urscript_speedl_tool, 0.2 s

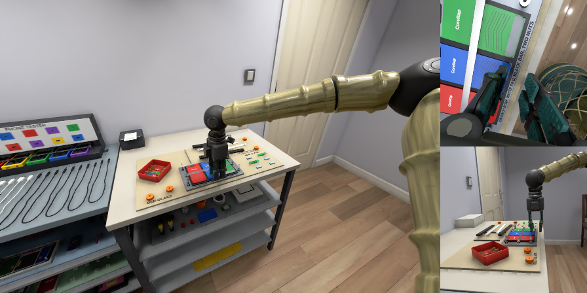R -11 417 516, 0 100 0, 40 0 -91, 29. Camera 474, 0 50 87, 100 0 0

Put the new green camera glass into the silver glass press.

speedl(in_tool([0.179, -0.041, -0.084, 0.01, 0.00, 0.00]), a=5)
rq_move(200)
